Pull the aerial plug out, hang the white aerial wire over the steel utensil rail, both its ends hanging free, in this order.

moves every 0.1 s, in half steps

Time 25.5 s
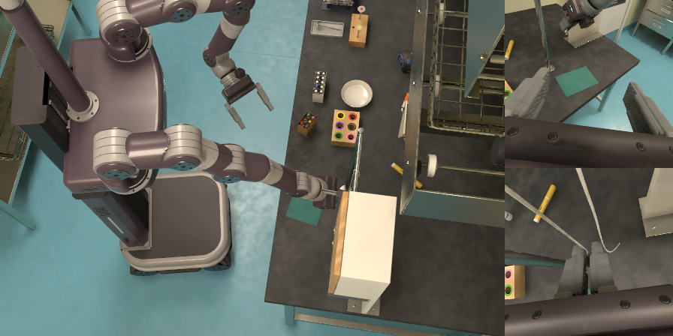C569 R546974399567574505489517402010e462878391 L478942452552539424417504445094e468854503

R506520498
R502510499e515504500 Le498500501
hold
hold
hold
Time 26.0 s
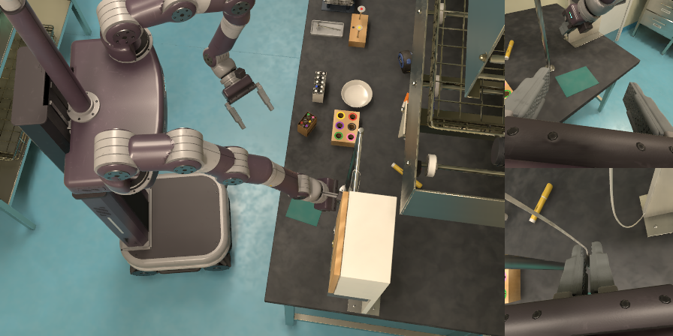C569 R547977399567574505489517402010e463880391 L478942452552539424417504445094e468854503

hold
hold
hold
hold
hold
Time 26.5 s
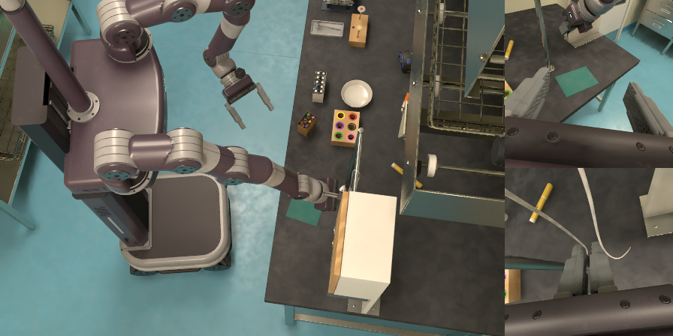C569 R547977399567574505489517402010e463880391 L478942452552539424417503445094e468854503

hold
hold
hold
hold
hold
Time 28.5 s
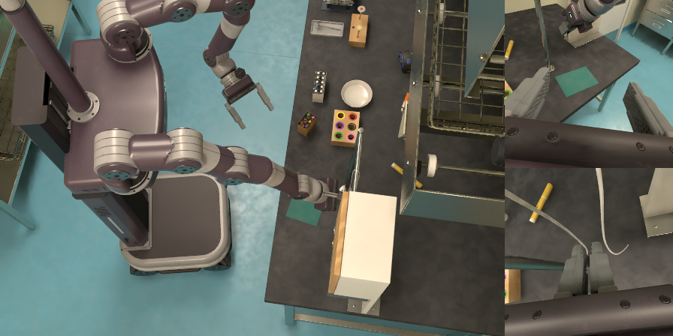C569 R547977399567574505489517402010e463880391 L478942452552539424417503445094e468854503

hold
hold
hold
hold
R492492501
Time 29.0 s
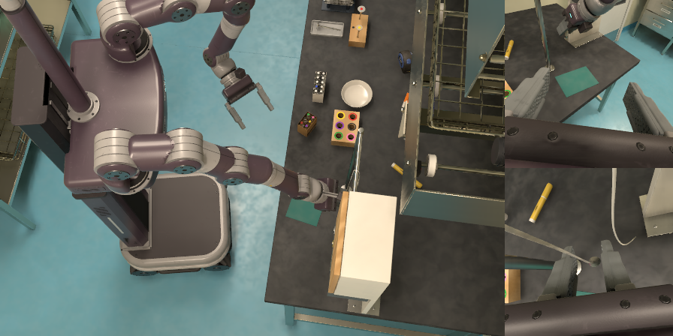C569 R547977399567574505489517402032e463880391 L478942452552539424417503445094e468854503

R483486500
R470480499501498502500
R455476501500498504522
R439470503498498507500
R425468506500496511540
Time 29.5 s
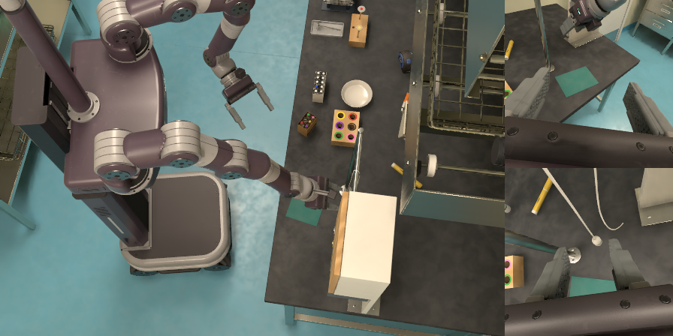C569 R537972399565576506490516402054e463868391 L478942452552539424417503445094e468854503

R417472507499496513522
R417476507500496515515
R428482507500496515500
R442488506499498513505
R458492504498498512500
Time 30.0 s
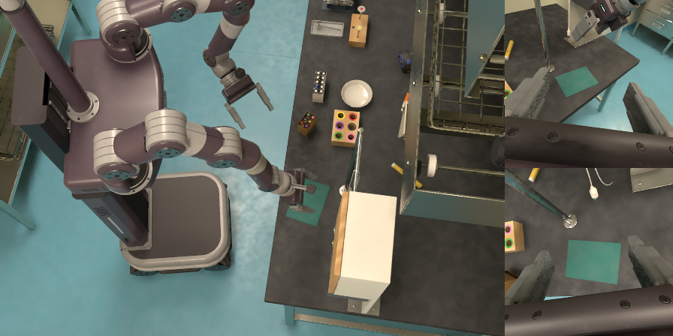C569 R518966400555583507491514401094e460852392 L478942452552539424417503445094e468854503

R473494502
R484498502500500504500
hold
hold
hold
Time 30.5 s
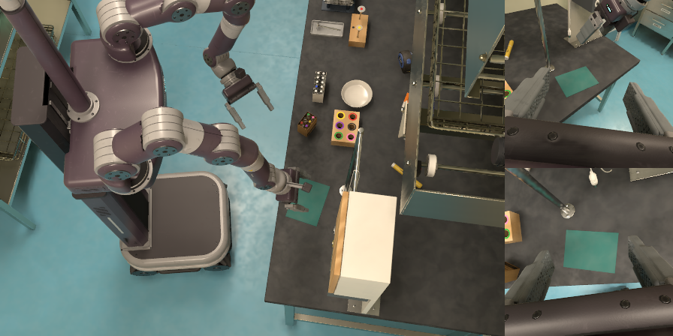C569 R514965401552585506491513401094e460850393 L478942452552539424417503445094e468854503

hold
hold
hold
hold
hold
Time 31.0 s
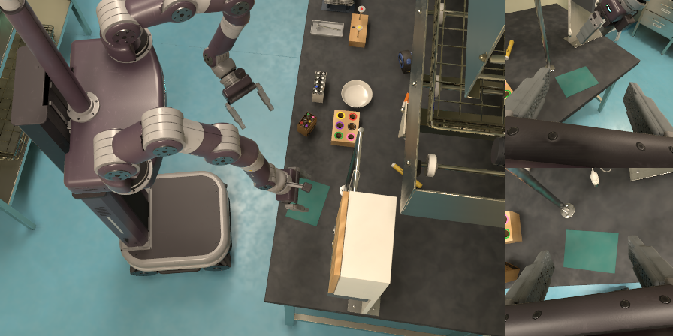C569 R514965401552585506491513401094e460850393 L478942452552539424417503445094e468854503

hold
hold
hold
hold
hold
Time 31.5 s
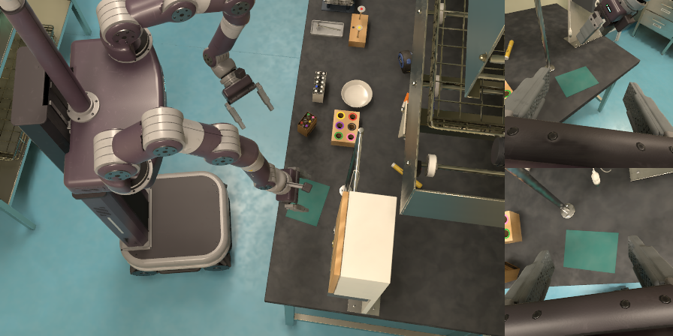C569 R514965401552585506491513401094e460850393 L478942452552539424417503445094e468854503

hold
hold
hold
hold
hold
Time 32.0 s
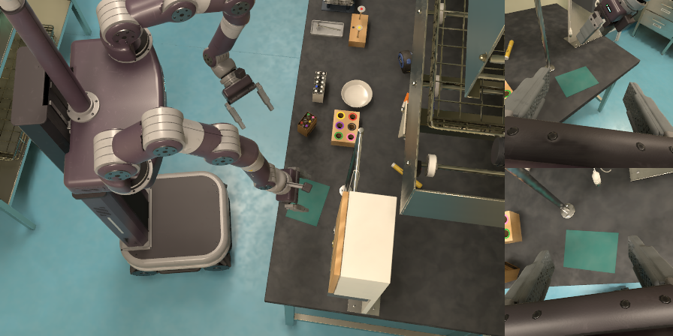C569 R514965401552585506491513401094e460850393 L478942452552539424417503445094e468854503

hold
hold
hold
hold
hold
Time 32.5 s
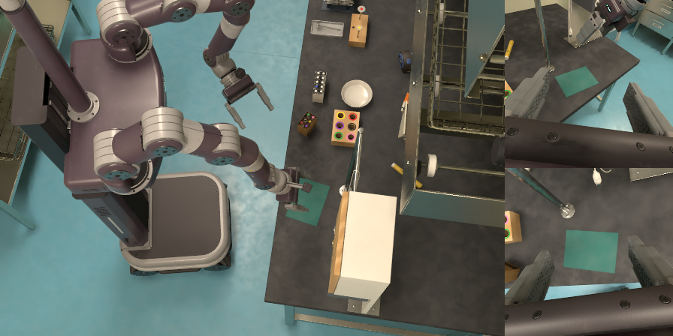C569 R514965401552585506491513401094e460850393 L478942452552539424417503445094e468854503

hold
hold
hold
hold
hold
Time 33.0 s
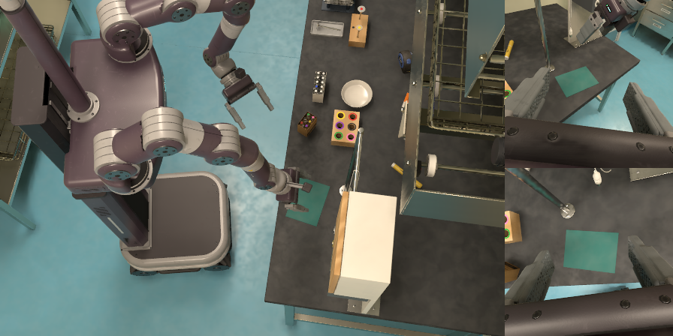C569 R514965401552585506491513401094e460850393 L478942452552539424417503445094e468854503

hold
hold
hold
hold
hold
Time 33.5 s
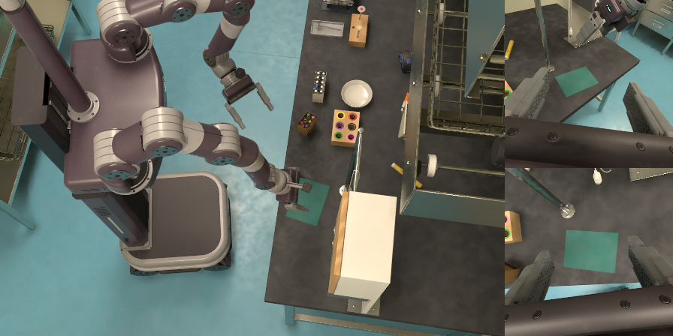C569 R514965401552585506491513401094e460850393 L478942452552539424417503445094e468854503

hold
hold
hold
hold
hold
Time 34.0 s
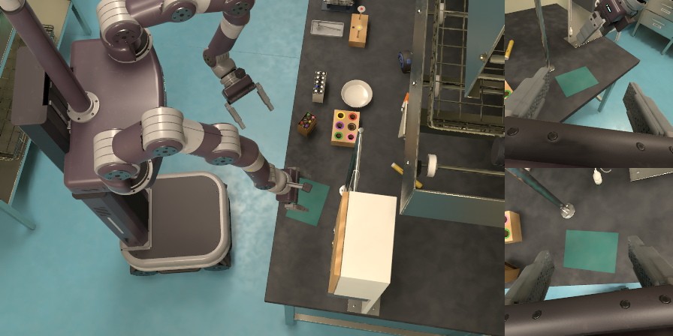C569 R514965401552585506491513401094e460850393 L478942452552539424417503445094e468854503

done
